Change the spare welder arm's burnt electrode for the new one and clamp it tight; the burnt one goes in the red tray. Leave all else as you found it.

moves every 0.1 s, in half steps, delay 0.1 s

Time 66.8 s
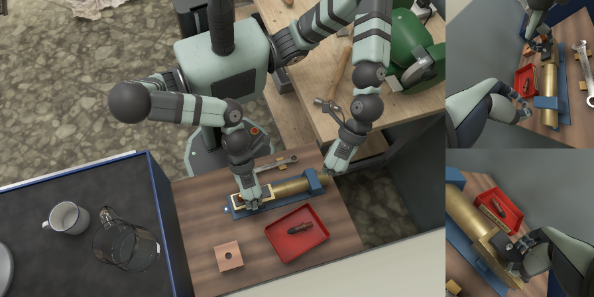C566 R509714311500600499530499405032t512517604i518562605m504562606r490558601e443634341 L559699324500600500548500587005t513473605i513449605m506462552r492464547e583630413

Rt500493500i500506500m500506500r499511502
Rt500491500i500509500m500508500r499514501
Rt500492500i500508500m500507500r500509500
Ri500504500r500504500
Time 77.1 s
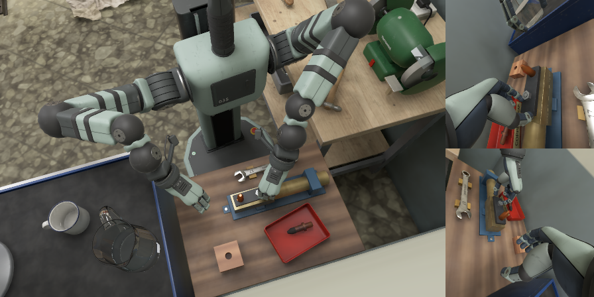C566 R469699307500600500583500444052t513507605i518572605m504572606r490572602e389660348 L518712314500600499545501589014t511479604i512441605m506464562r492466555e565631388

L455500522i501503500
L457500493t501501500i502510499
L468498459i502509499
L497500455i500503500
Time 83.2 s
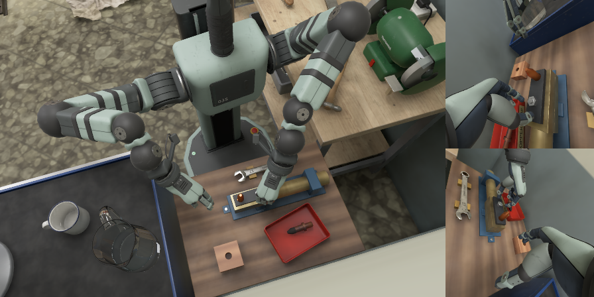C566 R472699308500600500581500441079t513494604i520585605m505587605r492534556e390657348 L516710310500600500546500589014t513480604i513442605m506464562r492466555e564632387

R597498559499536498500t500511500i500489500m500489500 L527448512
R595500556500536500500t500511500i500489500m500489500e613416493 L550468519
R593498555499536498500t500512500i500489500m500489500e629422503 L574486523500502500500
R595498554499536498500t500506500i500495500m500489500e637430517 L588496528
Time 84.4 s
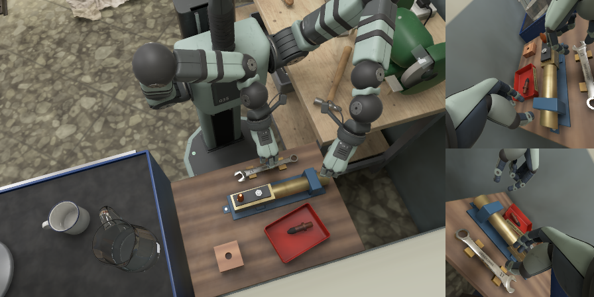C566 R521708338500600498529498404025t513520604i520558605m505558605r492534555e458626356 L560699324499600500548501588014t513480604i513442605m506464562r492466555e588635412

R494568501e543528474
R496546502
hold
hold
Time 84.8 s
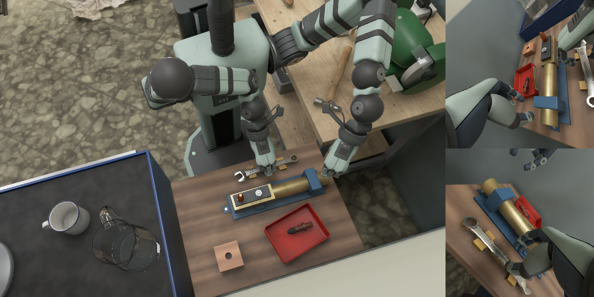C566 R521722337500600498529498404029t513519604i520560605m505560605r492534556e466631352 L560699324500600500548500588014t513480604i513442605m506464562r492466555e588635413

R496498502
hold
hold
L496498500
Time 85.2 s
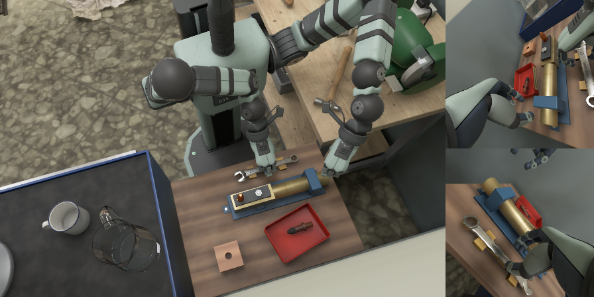C566 R521722337500600498529498404029t513519604i520560605m505560605r492534556e466631352 L560699324500600500548500588014t513480604i513442605m506464562r492466555e588635413

R494500501 L493498499
hold
hold
hold
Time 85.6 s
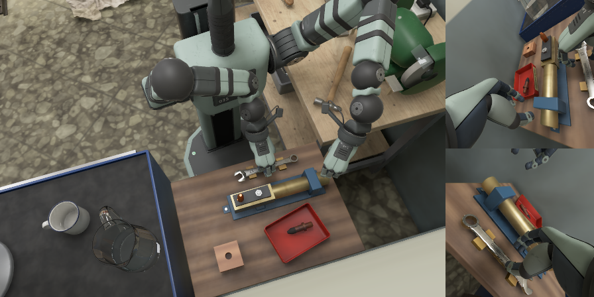C566 R520722337500600498529498404029t513519604i520560605m505560605r492534556e466631352 L559699324500600500548500588014t513480604i513442605m506464562r492466555e588634412

hold
Lt504498500i500496501m499500501
Lt524487498i500482500m499500512r500501506
Lt539471488i502459492m497476538r499493528
Lt538456474i507449481m497431537r496459545
Lt517450464i508461480m499415511r494422526
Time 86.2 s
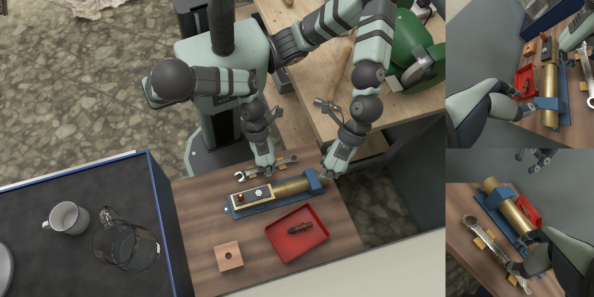C566 R520722337500600498529498404029t513519604i520560605m505560605r492534556e466631352 L559699324500600500548500588014t536468603i513422605m504462580r491467566e588634412

Lt496459468i507480487m501436488r495424499
Lt488477482i504492493
Lt492493496i502499499m501494495r500487492
Lt496502505i502504504m500520511r500504503
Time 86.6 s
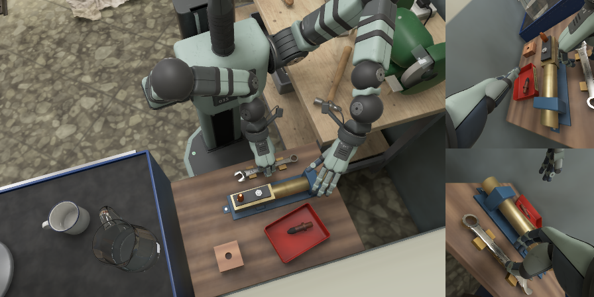C566 R520722337500600498529498404029t513519604i520560605m505560605r492534556e466631352 L559699324500600500548500588024t552416564i522382585m503377592r486386589e588634412

Lt494509511i502514510m500567510r503544515
Lt487514513i502516511m501586476r505578492
Lt482515510i501515509m501563454r505572459
Lt484511505i501508504m501524458r503539452
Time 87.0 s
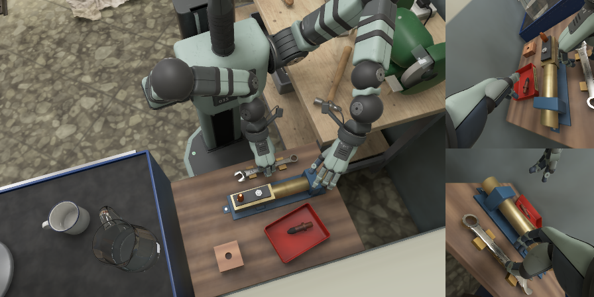C566 R520722337500600498529498404029t513519604i520560605m505560605r492534556e466631352 L559699324500600500548500588000t543423575i524397597m504443599r489431601e588634412

Lt491506502r501508471
Lt497502500i500501500m500500494
Lt500502500i500499499m500499495r500499495
R497504503 Lt500501500r500499496
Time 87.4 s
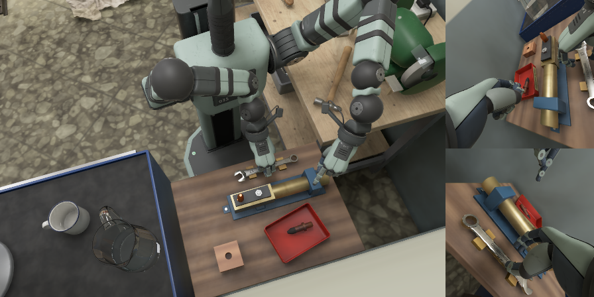C566 R520722337500600498529498404029t513519604i520560605m505560605r492534556e466631352 L559699324500600500548500588000t528433579i524409603m505467557r492469553e588634412

R497514503
R495522504
R497524503
R497522503
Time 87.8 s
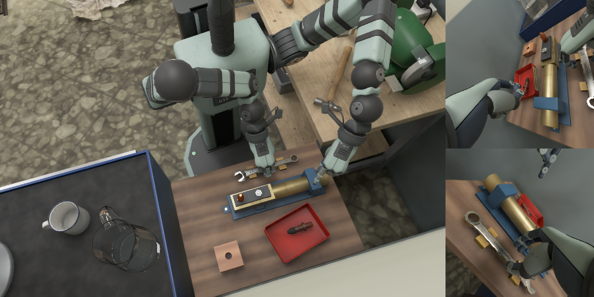C566 R520725338500600498529498404029t513519604i520560605m505560605r492534556e468632351 L559699324500600500548500588000t528434579i524410604m505466554r492468549e588634412

R496522502
R496516502
R498508501
hold
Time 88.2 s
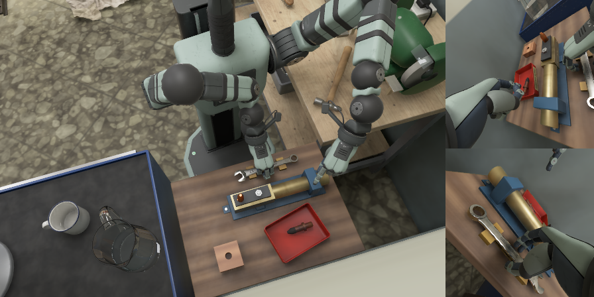C566 R520730338500600498529498404029t513519604i520560605m505560605r492534556e471634350 L559699324500600500548500588000t528434579i524410604m505466554r492468549e588634412

hold
Rt500503500i500497500m500497500
Rt500506500i500493500m500493500
Rt500509500i500490500m500493500
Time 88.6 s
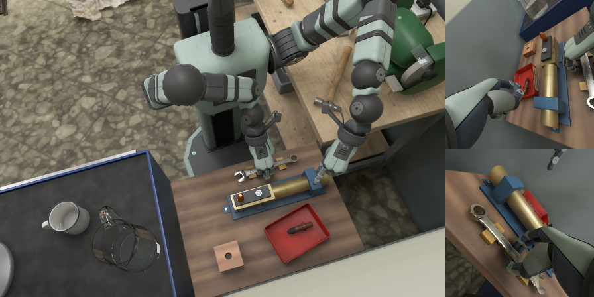C566 R520730338500600498529498404026t513520604i520559605m505558605r492534556e471635350 L559699324500600500548500588000t528434579i524410604m505466554r492468549e588634412

Rt500504500i500495500m500495500
Rt500503500i500495500m500495500
Rt500501499i500498499m500499499r500500499
Rt500505499i500497499m500498499r500500498
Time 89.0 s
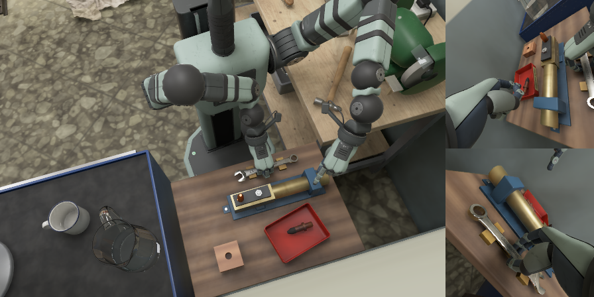C566 R520730338500600498529498404015t513524604i520552606m505552606r492534556e471634350 L559699324500600500548500588000t528434579i524410604m505466554r492468549e588634412

Rm500499499r500500497
Rt501507498m500498499
Ri499497499m500497499r500500498
Rr500500498
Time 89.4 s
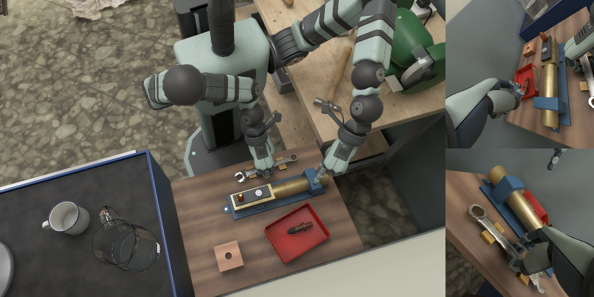C566 R520730338500600498529498404014t513526604i520552605m506552605r492534553e471635350 L559699324500600500548500588000t528434579i524410604m505466554r492468549e588634412

Rt500505499r500500498
hold
Rt500503500i500498500m500499500
Rt500501500i501500500m500501500r500500501
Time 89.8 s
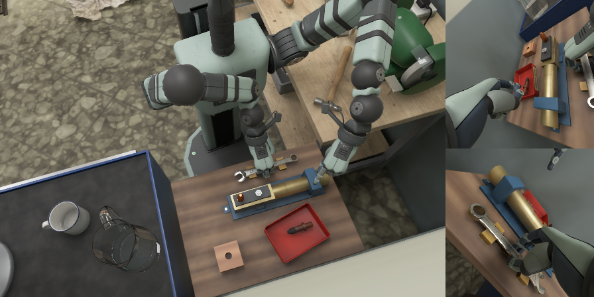C566 R520730338500600498529498404014t513525604i520551605m506552605r492534551e471635350 L559699324500600500548500588000t528434579i524410604m505466554r492468549e588634412

Rt500500499i500501500
Rm500501500
Rt500499500i499501500m500501500
Ri500501500
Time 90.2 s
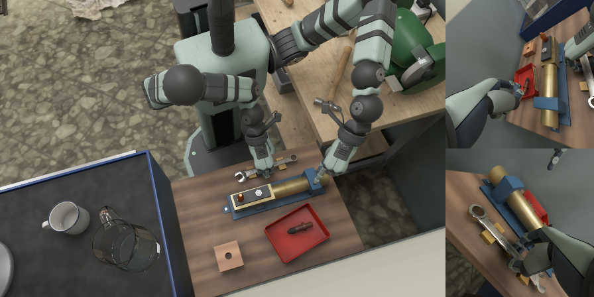C566 R520730338500600498529498404017t512524604i520553605m506554605r492534552e471634350 L559699324500600500548500588000t528434579i524410604m505466554r492468549e588634412

hold
R496496502i500501500m500501500
Rt500503500i500496500m500496500r500500504
Rt500504500
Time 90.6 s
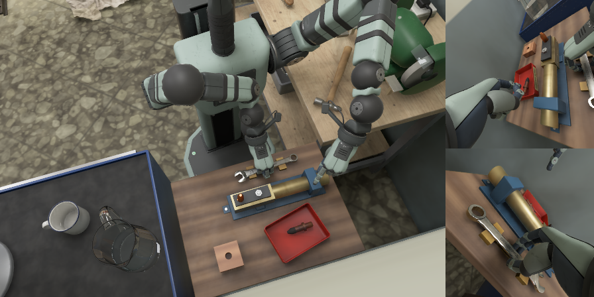C566 R520730338500600498529498404018t512524604i520554605m506554605r492534552e471634350 L559699324500600500548500588000t528434579i524410604m505466554r492468549e588634412

Rt500504500
Ri500499499m499499499r500501500
Rt501507498i499498499m499498499r500500497
hold
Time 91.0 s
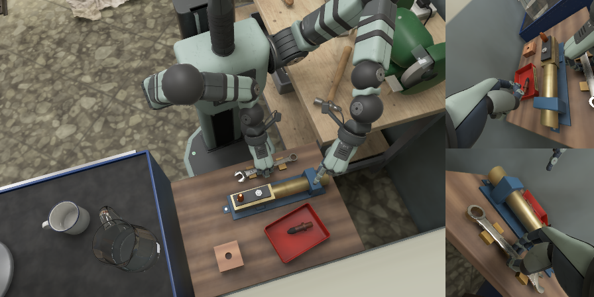C566 R520730338500600498529498404015t512524605i520552605m505552605r492534555e471634350 L559699324500600500548500588000t528434579i524410604m505466554r492468549e588634412

Rt501508498i499495499m500496499
Rr500500498
hold
Rr500500498
hold
R499494503t501509498m500496498r500501498
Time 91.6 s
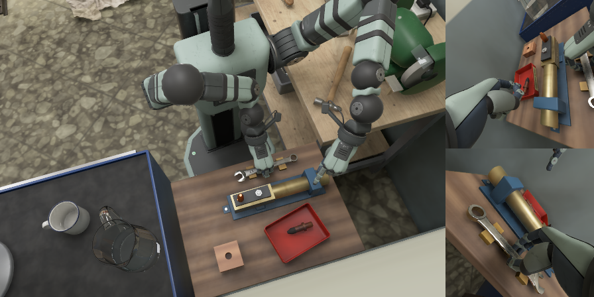C566 R520730338500600498529498404014t513525604i520551606m505552606r492534551e471634350 L559699324500600500548500588000t528434579i524410604m505466554r492468549e588634412

R499484503
R498468501r500501498
R498452501
R498436501r500501498
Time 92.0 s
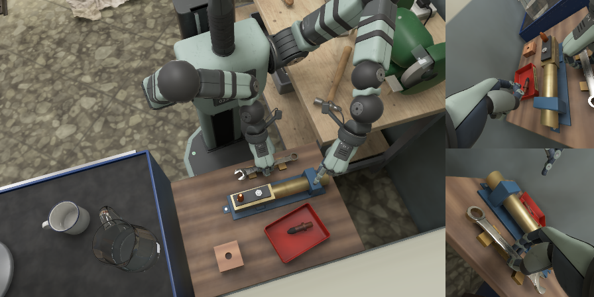C566 R520725338500600498529498404014t513525605i520551606m506551605r492535549e469633351 L559699324500600500548500588000t528434579i524410604m505466554r492468549e588634412

R496430502t500509498
R497432503500496500500
R499438503500488500500e455488503
R498446501500478500500
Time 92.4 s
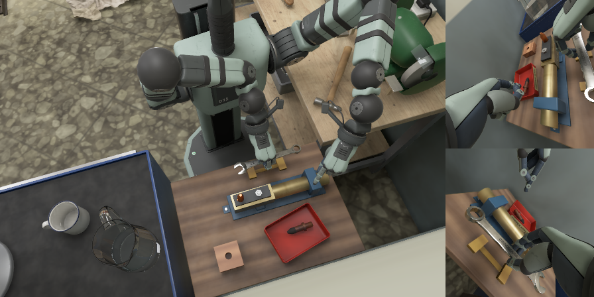C566 R520711338500600498531498405014t512525605i520551606m506552605r492536547e459627355 L559699324500600500548500588000t528434579i524410604m505466554r492468549e588634412

R497456499503470501500
R496462500503466501500
R494468501502464499500
R490476498500462500500
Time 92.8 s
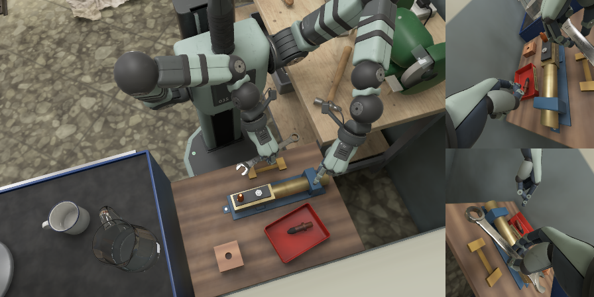C566 R520702338500600499552499414014t512525605i520551606m506552605r492536547e448626353 L559699324500600500548500588000t528434579i524410604m505466554r492468549e588634412

R485484496501462502500
R481490491501464502500
R476496491500464500500
R475500489500464500500
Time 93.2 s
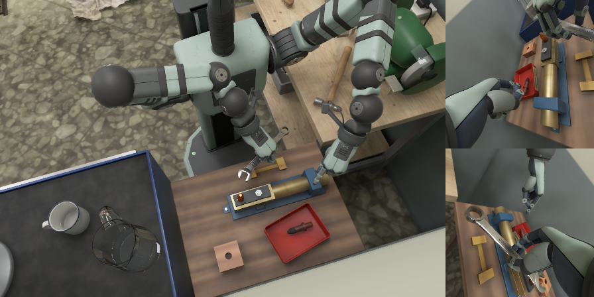C566 R517699336500600500573500432014t512525605i520551606m506552605r492536547e435630348 L559699324500600500548500588000t528434579i524410604m505466554r492468549e588634412

R475498489502462499500
R475498489502462499500
R474500490500464500500
R476498491500464500500e457538478
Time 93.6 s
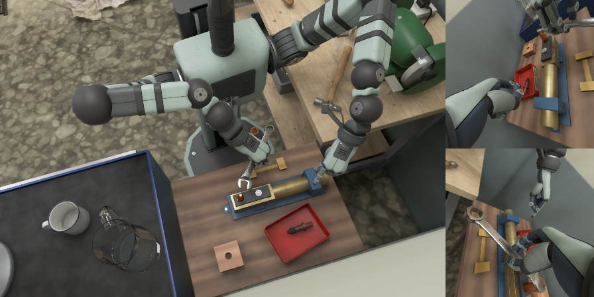C566 R512699333500600500589500455014t512525605i520551606m506552605r492536547e423637342 L559699324500600500548500588000t528434579i524410604m505466554r492468549e588634412

R476498491500462500500
R477498488500462500500
R475498489500464500500
R476498491500464500500
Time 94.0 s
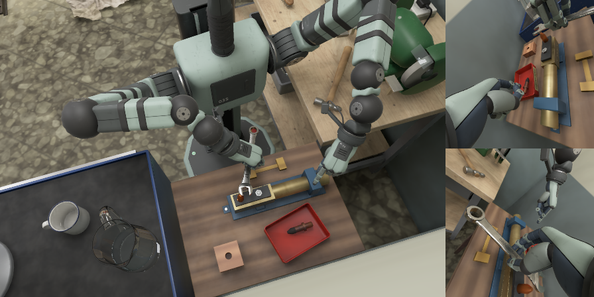C566 R506699330500600500598500482014t512525605i520551606m506552605r492536547e414644339 L559699323500600500548500588000t528434579i524410604m505466554r492468549e588634412

R478498490498462501500
R478498490498464501500
R479500492500464500500
R481500491500462500500
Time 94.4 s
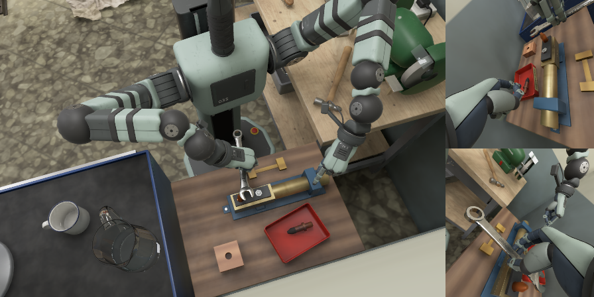C566 R502699328500600500600500509014t512525605i520551606m506552605r492536547e409649337 L559699324500600500548500588000t528434579i524410604m505466554r492468549e588634412

R481500491500462500500
R481498491500464500500
R479498492500464500500
R479500492499464503500
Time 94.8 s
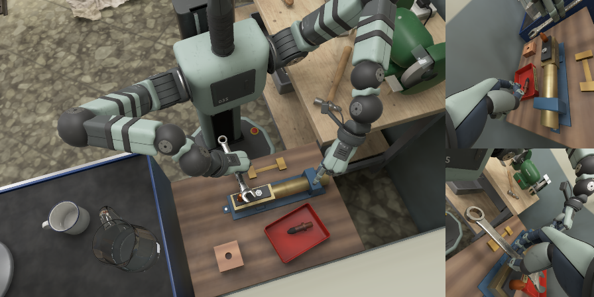C566 R497699325500600500593499537014t512525605i520551606m506552605r492536547e409650336 L559699323500600500548500588000t528434579i524410604m505466554r492468549e588634412

R481500491499464503500
R481498491500464500500
R481498491500464500500
R481500491500462500500e526488495
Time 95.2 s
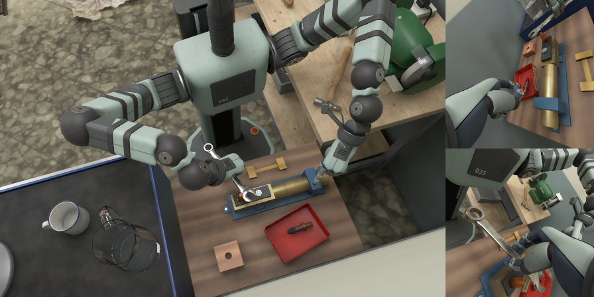C566 R493699323500600500580500561014t512525605i520551606m506552605r492536547e411649336 L559699324500600500548500588000t528434579i524410604m505466554r492468549e588634412

R481500493500464500500t501510497
R479500492500464500500
R479500492498462501500
R484508494498464501500
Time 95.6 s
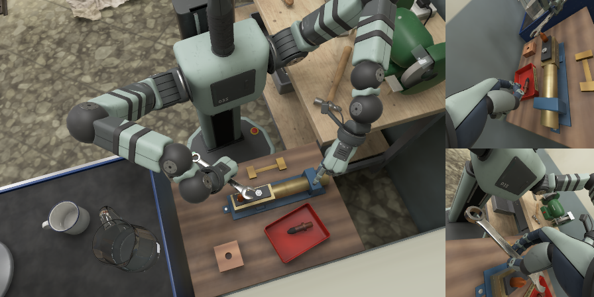C566 R489700320500600500560499580014t512525605i520551606m506552605r492536547e417645336 L559699323500600500548500588000t528434579i524410604m505466554r492468549e588634412

R489518496500468500500
R493530499502472499500
R496538502502474499500
R499532503502480499500
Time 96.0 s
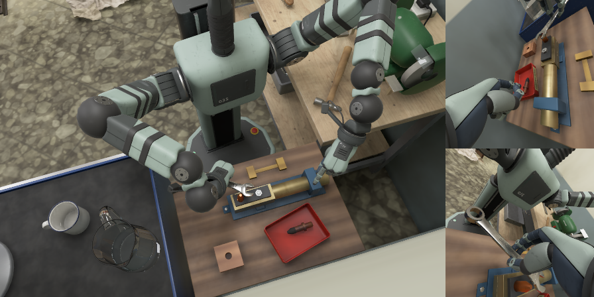C566 R487705319501600501539499592014t512525605i520551606m506552605r492536547e424641337 L559699324500600500548500588000t528434579i524410604m505466554r492468549e588634412

R499516503500490500500
hold
hold
hold
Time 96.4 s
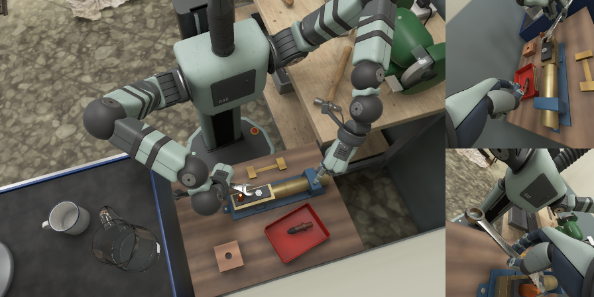C566 R487708319501600501533498595014t512525605i520551606m506552605r492536547e428641336 L559699324500600500548500588000t528434579i524410604m505466554r492468549e588634412

hold
hold
R501498502
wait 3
R502506499503502501500
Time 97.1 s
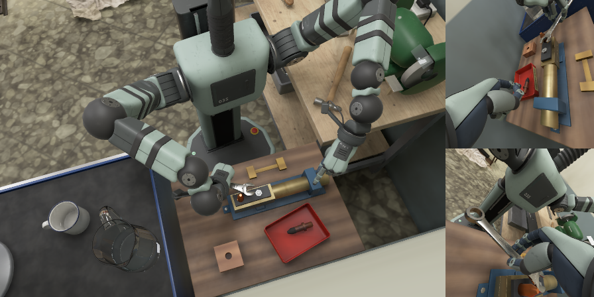C566 R487708319501600501533499594014t512525605i520551606m506552605r492536547e428641336 L559699324500600500548500588000t528434579i524410604m505466554r492468549e588634412

R505514496505502502500
R505518496503502503500
R504516498503502503500
R501512502
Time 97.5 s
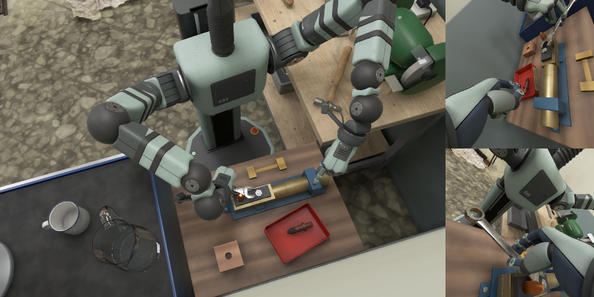C566 R488712318499600504534497594014t512526605i520551606m506552605r492536547e430643334 L559699323500600500548500588000t528434579i524410604m505466554r492468549e588634412

R499510503501502502500
hold
hold
hold
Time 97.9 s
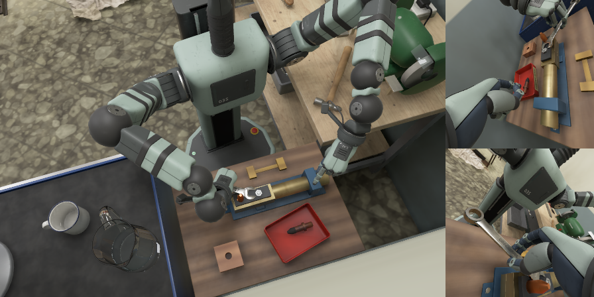C566 R488713318498600505535496594014t512526605i520551606m506552605r492536547e430644333 L559699324500600500548500588000t528434579i524410604m505466554r492468549e588634412

R503500501499500498500
R504502500498500496500
R505502502
R505500502
R506498504
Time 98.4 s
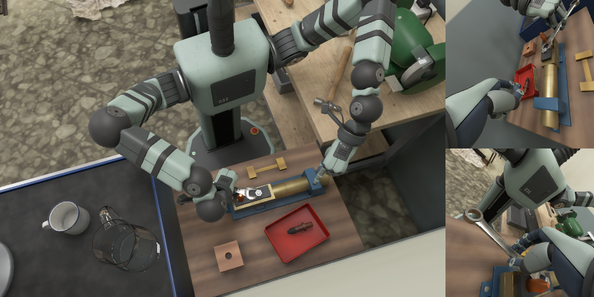C566 R489714318499600504535496594014t512526605i520551606m506552605r492536547e430644332 L559699324500600500548500588000t528434579i524410604m505466554r492468549e588634412

R506498504
R508498503500498500500
R511498500
R514498498500498500500
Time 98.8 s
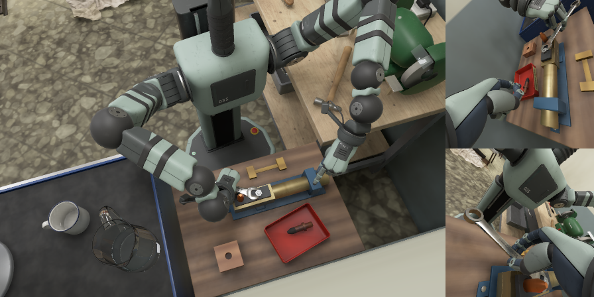C566 R491714318499600504535496594014t512526605i520551606m506552605r492536547e431644332 L559699324500600500548500588000t528434579i524410604m505466554r492468549e588634412

R515498500
R511498504499502498500
R505498506499508498500
hold
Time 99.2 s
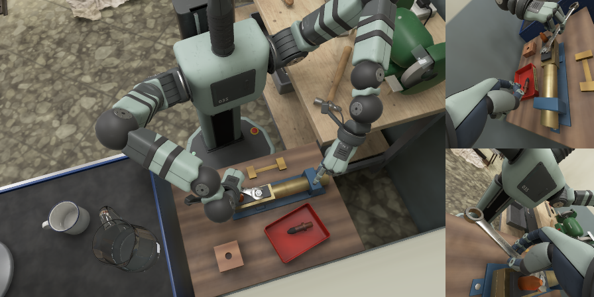C566 R493714318500600505534496594014t513526605i520551606m506552605r492536547e433645331 L559699324500600500548500588000t528434579i524410604m505466554r492468549e588634412

hold
hold
L482500528503516497500
L460500553504532494500
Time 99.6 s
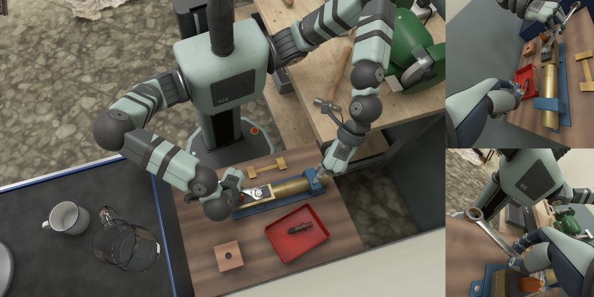C566 R494714319500600505537496593014t513526605i520551606m506552605r492536547e432646331 L559699324500600500548500588000t528434579i524410604m505466554r492468549e588634412

L452498563505536491500
L452498563507536490500e505502511
L453498561507536492500e519512503
L455500560508536494500e519514498
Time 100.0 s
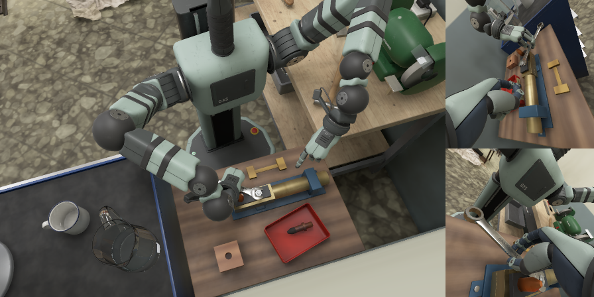C566 R494714319500600504537496593014t513526605i520551606m506552605r492536547e432646331 L549699336507600503568493573000t528434579i524410604m505466554r492468549e587633417

L455500560507536492500e514512496
L453500561507536492500e511512491
L453498561506534493500e509510487
L451500557506532493500e506508480
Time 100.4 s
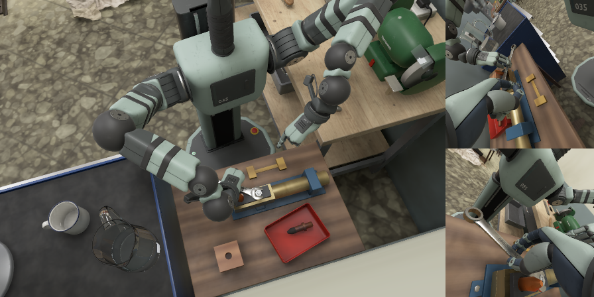C566 R494714319500600505537496593014t513526605i520551606m506552605r492536547e432646331 L539699348514599506585485551000t528434579i524410604m505466554r492468549e591636416

L444500545506518493500e494502472
L433500530505500496500e477490469
L423500513502482499500
L417500500500470500500
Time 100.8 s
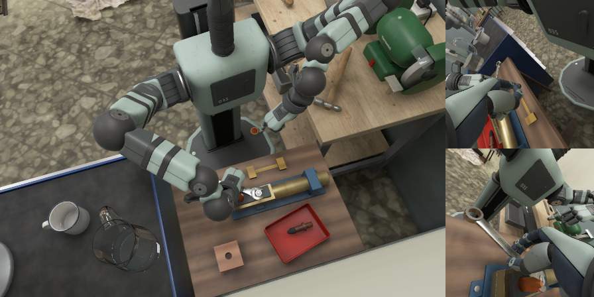C566 R494714319500600505537496593014t513526605i520551606m506552605r492536547e432646331 L527699358519598508590479539000t528434579i524410604m505466554r492468549e589636412

L415498497500464500500
L414498495500462500500
L415500492499462503500
L417500487499462503500
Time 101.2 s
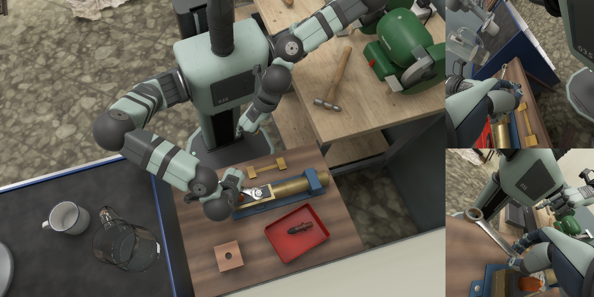C566 R494714319500600504537496593014t513526605i520551606m506552605r492536547e432646331 L508699357517598513577479560000t528434579i524410604m505466554r492468549e576629405

L423504471500462500500
L428508452500462500500
L432510436498462501500e412504450
L437512428498462501500
